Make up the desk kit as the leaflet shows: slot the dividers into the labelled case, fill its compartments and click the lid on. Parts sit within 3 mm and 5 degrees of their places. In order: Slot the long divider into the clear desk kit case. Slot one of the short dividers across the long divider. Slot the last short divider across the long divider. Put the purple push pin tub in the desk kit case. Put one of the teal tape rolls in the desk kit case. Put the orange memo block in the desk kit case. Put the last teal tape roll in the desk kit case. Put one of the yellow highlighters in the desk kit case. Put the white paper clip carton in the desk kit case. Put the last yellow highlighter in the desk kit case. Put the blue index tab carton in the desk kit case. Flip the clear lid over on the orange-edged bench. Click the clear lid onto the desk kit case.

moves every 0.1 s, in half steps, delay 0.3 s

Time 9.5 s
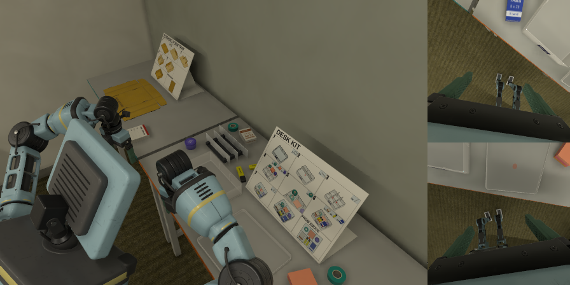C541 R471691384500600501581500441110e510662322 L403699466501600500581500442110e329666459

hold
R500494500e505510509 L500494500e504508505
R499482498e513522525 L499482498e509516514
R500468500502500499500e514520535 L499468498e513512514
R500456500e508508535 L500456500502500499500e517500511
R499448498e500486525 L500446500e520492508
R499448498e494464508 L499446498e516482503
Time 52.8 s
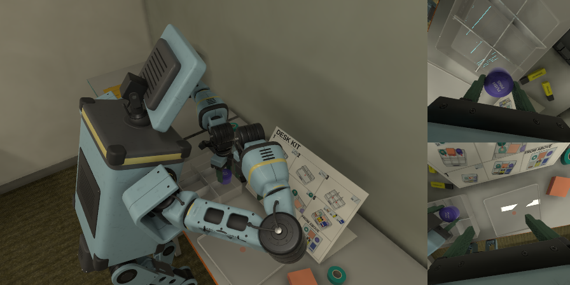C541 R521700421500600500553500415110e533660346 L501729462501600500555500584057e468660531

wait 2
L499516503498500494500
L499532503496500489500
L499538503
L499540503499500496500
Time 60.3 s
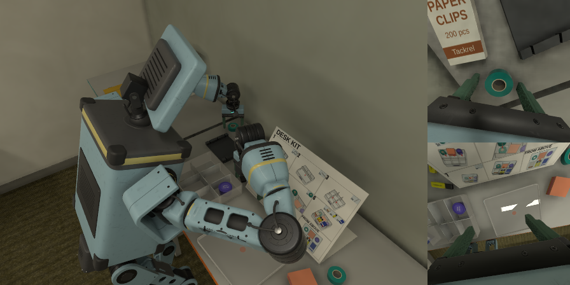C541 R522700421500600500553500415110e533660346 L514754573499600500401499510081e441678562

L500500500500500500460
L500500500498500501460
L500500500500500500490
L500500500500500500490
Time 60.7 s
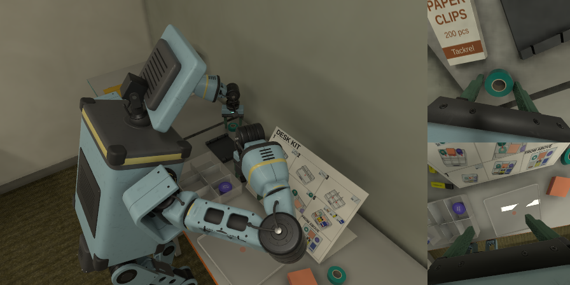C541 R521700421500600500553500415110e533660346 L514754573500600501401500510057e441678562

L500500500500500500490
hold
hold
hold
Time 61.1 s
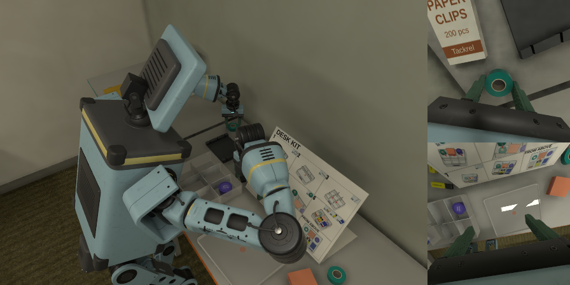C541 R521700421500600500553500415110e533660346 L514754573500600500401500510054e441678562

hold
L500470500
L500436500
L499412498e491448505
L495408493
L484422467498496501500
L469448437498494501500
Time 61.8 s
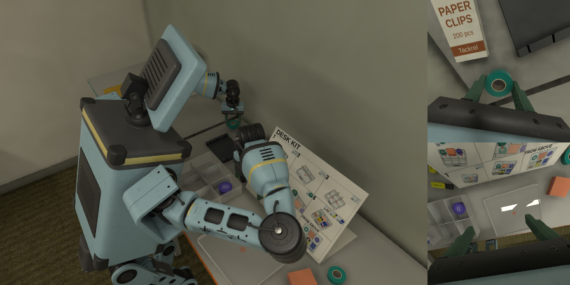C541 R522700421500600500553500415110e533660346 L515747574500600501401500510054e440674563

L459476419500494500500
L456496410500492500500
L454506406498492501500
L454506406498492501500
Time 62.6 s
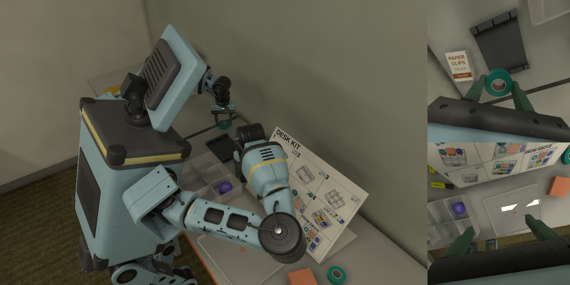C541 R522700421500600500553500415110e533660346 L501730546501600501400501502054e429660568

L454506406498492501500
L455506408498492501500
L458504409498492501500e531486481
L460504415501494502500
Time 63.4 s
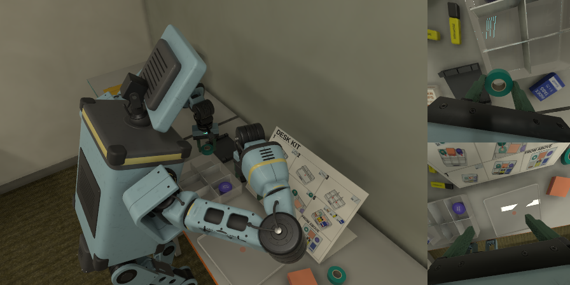C541 R521700421500600500553500415110e533660346 L481733505500600501400500490054e436655563

L500500500
hold
hold
hold
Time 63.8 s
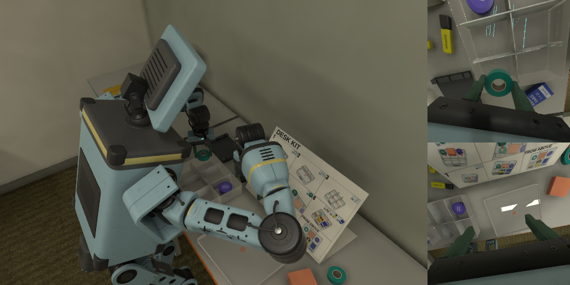C541 R521700421500600500553500415110e533660346 L478733498500600500401500488054e440655561

hold
L504514499502498499500
L506530500504498499500
L504540499
L502542499
L500542500
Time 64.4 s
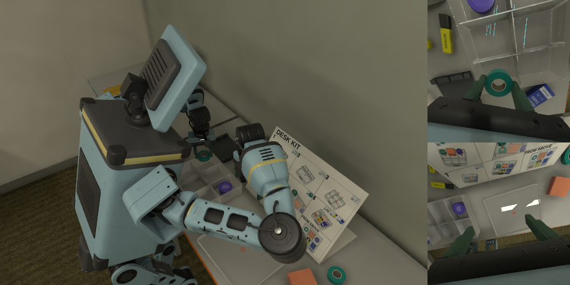C541 R521700421500600500553500415110e533660346 L479735498500600501401500488054e440656561

L500542500
L500542500e511520494
L500538500
L500528500
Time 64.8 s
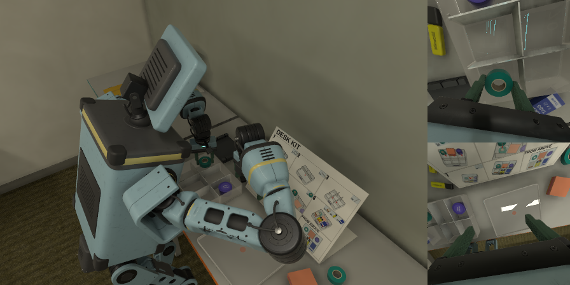C541 R521700421500600500553500415110e533660346 L479745498501600501401501488054e443662560

L500520500
L500510500
hold
hold
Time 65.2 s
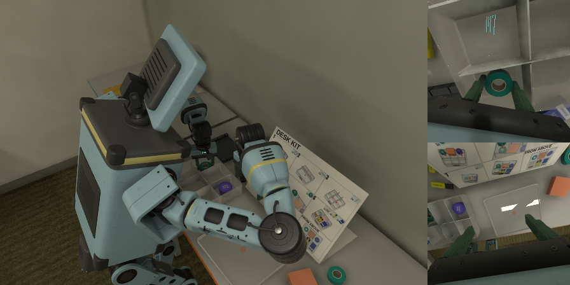C541 R521700421500600500553500415110e533660346 L479752498501600501401501487054e445666559

L500500500500500500510
L500500500500500500509
hold
hold
hold
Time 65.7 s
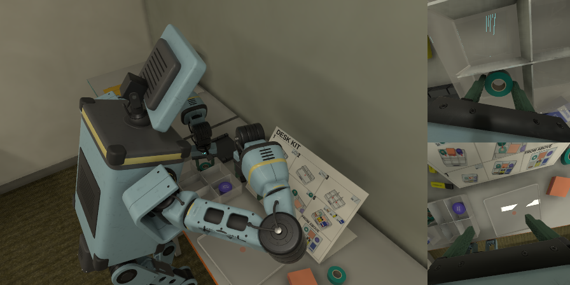C541 R521700421500600500553500415110e533660346 L479753498500600501401501487059e445667559

hold
R527510486500504500490 L500468500
R554522473500508500500 L500434500
R573528462500510500500 L498410501e479442505
R584532456500512500500 L494400508e467436509
R587536451500514500500 L480404528e446448521
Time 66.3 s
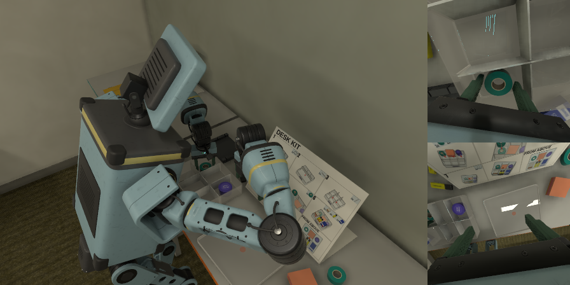C541 R524701420500600500552500414104e532661344 L479750498501600501401501487063e444665560

R583536448499514498500 L463418547e423460535
R574536438499514498500 L451430560499500503500e406472539
R564536429499514498500 L445434566e394478537
R552540418499514498500 L443438568
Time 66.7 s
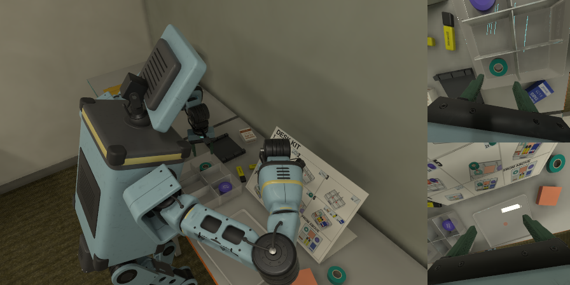C541 R542708410499600500544500410100e527667336 L477729501501600502401501488063e436653562

R539538412500512500500 L443438568
R525536407500512500500 L445440568
R515534404499514498500 L450444564499500503500
R511532403499514498500 L460456550
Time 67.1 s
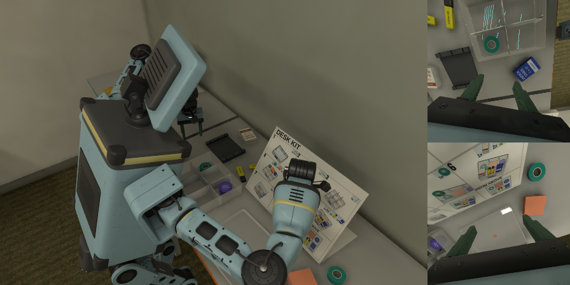C541 R556717394500600500534500406100e520671327 L466714515500600501401501488063e413648570

R509532410499512498500 L472470535
R507526428500508500500 L486486520
R504518450500506500500 L496496508
R502508476
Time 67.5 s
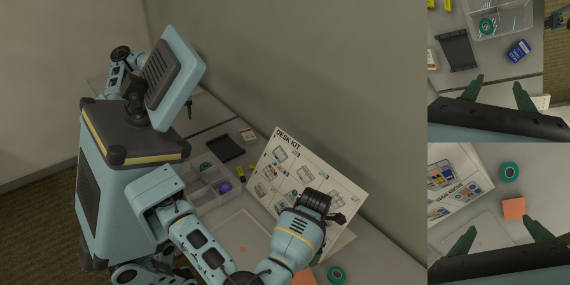C541 R560724373500600500525500403100e507674317 L454702528500600500401500488063e392650573

R500502494 L501500502500500500500
hold
hold
hold
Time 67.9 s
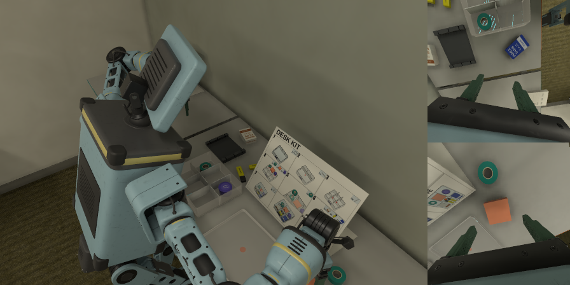C541 R561729361500600500520500402100e501675313 L453700531500600500401500488063e389651573

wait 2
R498522501
R499548503e502508499
R499564503500502500500 Le499494498
R499566503e505504502
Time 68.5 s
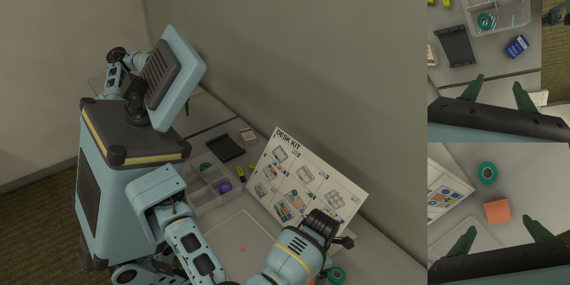C541 R561729361500600500520500402100e501675313 L453700531500600500401500488063e389651573

R498560501e507504502
R498552501e505504502
R500538500502500499500e505500502
R500532500e506500504
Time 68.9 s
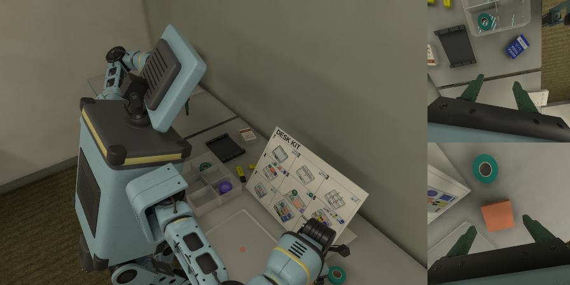C541 R561741361500600500519500402100e502675313 L453700531500600500401500488063e389651573

R500520500e503500503
Re501500502
hold
hold
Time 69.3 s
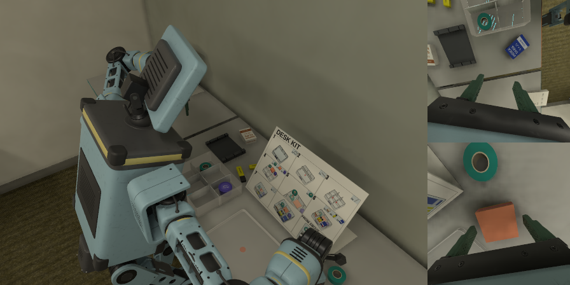C541 R560751361500600500519500402100e503676314 L453700531500600500401500488063e389651573

hold
R500500500500500500460
R500500500500500500460
R500500500500500500460
R500500500500500500460
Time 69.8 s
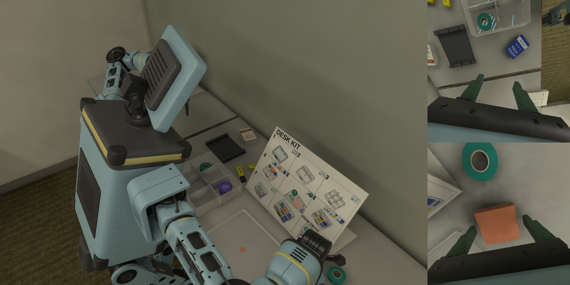C541 R560752361500600500519500402100e503676314 L453700531500600500401500488063e389651573

R500500500500500500490
R500500500500500500490
R500500500500500500490
hold
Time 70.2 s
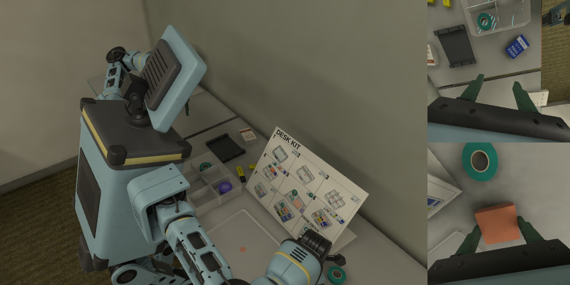C541 R560752361500600500519500402076e503676314 L453700531500600500401500488063e389651573

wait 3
R500470500
R500436500
R500414500
R495406504
R484416527500508500500
R469438551498516501500
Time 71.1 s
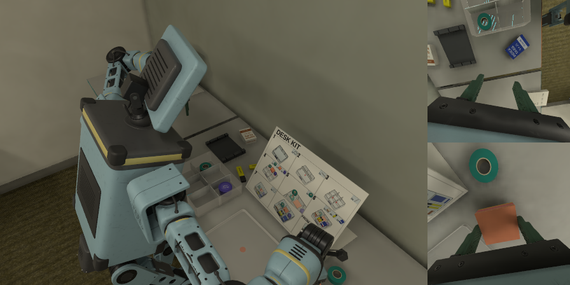C541 R560742361500600500519500402076e502675313 L453700531500600500401500488063e389651573

R457468572499520503500
R451492583501524502500
R448502588500526500500
R448502588500526500500
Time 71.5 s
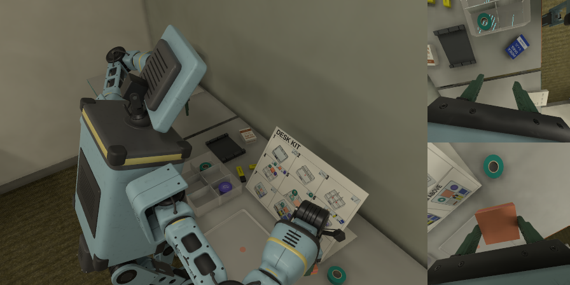C541 R556726369501600500511500401076e502674313 L453700531500600500401500488063e389651573

R448504588501526502500
R448504588501526502500e555494542
R448502588502526499500e558488550
R447502586502526499500e560484562
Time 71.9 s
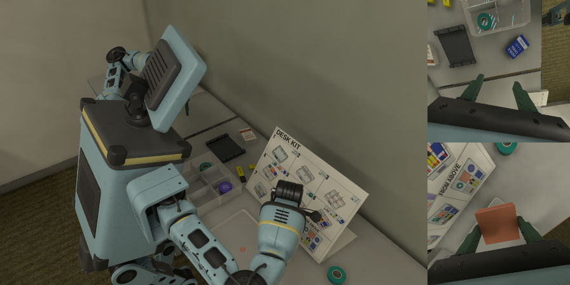C541 R544726389500600499491499400076e510674319 L453700531500600500401500488063e389651573

R447504586501526502500
R448502588500526500500
R448502588500526500500
R448502588501526502500
